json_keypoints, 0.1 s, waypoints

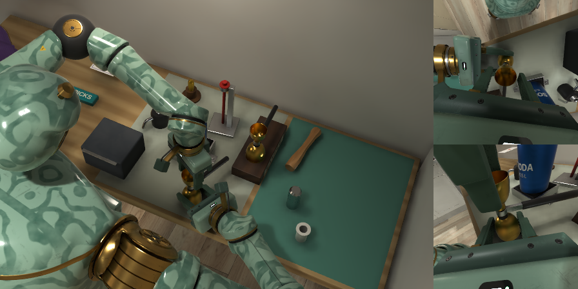R 401 -104 27, 28 89 -35, 95 -30 0, 46. L 400 -107 106, 0 0 -100, 36 93 0, 54. Base. Camera -157 -532 1188, 50 32 -81, 56 -83 2
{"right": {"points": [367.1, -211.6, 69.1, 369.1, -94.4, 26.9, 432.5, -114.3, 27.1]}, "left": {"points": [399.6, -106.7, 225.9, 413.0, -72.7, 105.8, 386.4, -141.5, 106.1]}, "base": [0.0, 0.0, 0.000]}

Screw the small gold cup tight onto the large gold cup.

{"right": {"points": [367.9, -211.7, 68.3, 373.8, -95.9, 26.0, 428.2, -112.7, 26.1]}, "left": {"points": [399.4, -107.0, 225.6, 382.0, -75.2, 105.4, 417.0, -140.1, 105.8]}, "base": [-0.2, 0.3, 0.000]}
